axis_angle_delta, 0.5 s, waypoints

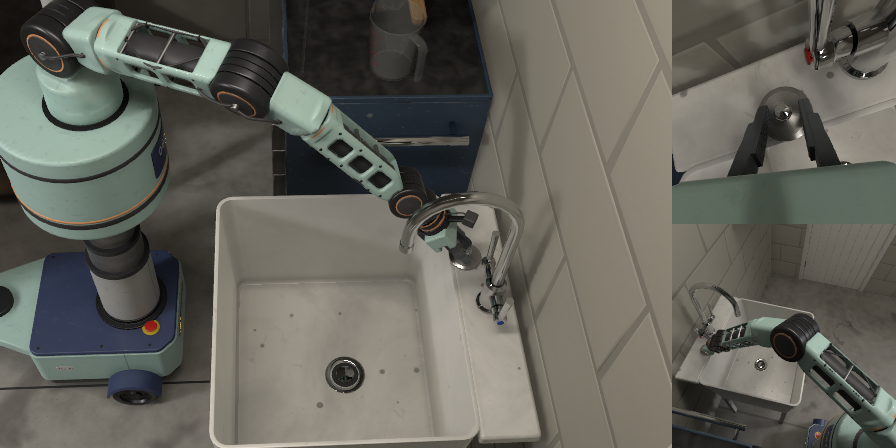R 805 -293 327, 64 -12 -76, -18 -98 0, 32. Camera 416 -1214 1738, 7 58 -81, 100 -6 4

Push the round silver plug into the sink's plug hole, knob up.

position: 0.2 0.0 -0.1; rotation: 0.03 -0.99 -0.12 0.1; gripper: 0.0
